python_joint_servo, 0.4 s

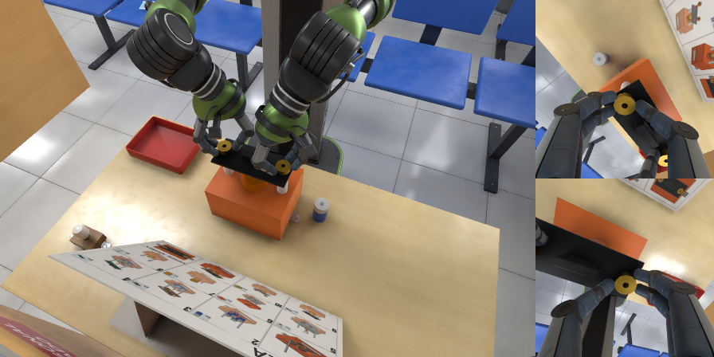R joints -17 12 86 38 -98 92, 501 -29 191, 1 -4 -100, 35 -93 4, 25, tips 0 -22 145, 12 21 146, -12 20 147. L joints -12 3 97 22 -69 142, 518 96 192, -2 3 -100, 68 -73 -4, 25, tips 0 22 145, 12 -20 146, -12 -20 146. Torso joints 806. Base. Camera 888 181 693, -54 -17 -82, -28 96 -2
right.servo_j([-0.296, 0.213, 1.494, 0.662, -1.718, 1.600])
right.gripper.move(0.025)
right.move_thumb(0.000, -0.022, 0.145)
right.move_index(0.012, 0.021, 0.146)
right.move_middle(-0.012, 0.020, 0.147)
left.servo_j([-0.203, 0.054, 1.696, 0.384, -1.211, 2.483])
left.gripper.move(0.025)
left.move_thumb(0.000, 0.022, 0.145)
left.move_index(0.012, -0.020, 0.146)
left.move_middle(-0.012, -0.020, 0.146)
torso.move(0.806)
base.move(0.000, 0.000, 0.000)

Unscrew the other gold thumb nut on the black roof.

right.servo_j([-0.366, 0.057, 1.689, 0.311, -1.151, 2.628])
right.gripper.move(0.031)
right.move_thumb(0.000, -0.024, 0.145)
right.move_index(0.012, 0.024, 0.147)
right.move_middle(-0.012, 0.024, 0.146)
left.servo_j([-0.145, 0.216, 1.493, 0.669, -1.801, 1.494])
left.gripper.move(0.030)
left.move_thumb(0.000, 0.024, 0.145)
left.move_index(0.012, -0.024, 0.146)
left.move_middle(-0.012, -0.023, 0.146)
